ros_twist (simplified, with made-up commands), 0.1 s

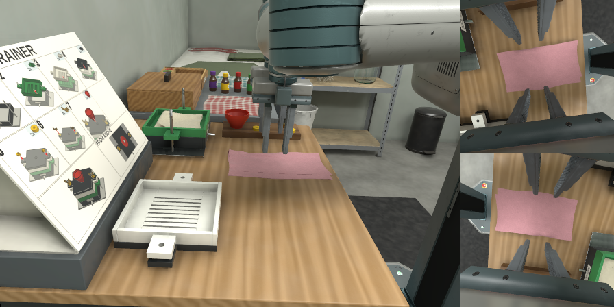R 468 -100 79, 1 3 -100, 100 -1 1, 41. L 470 37 78, 1 -4 -100, -100 1 -1, 37. Base. Camera 583 792 406, 0 -91 -42, -100 -1 3

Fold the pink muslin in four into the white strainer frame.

right_twist: {linear: {x: -0.017, y: 0.014, z: -0.002}, angular: {x: 0.00, y: 0.00, z: 0.00}}
right_gripper: {position: 0.041}
left_twist: {linear: {x: -0.014, y: 0.005, z: -0.003}, angular: {x: 0.00, y: 0.00, z: 0.00}}
left_gripper: {position: 0.037}
cmd_vel: {linear: {x: 0.000, y: 0.000}, angular: {z: 0.00}}
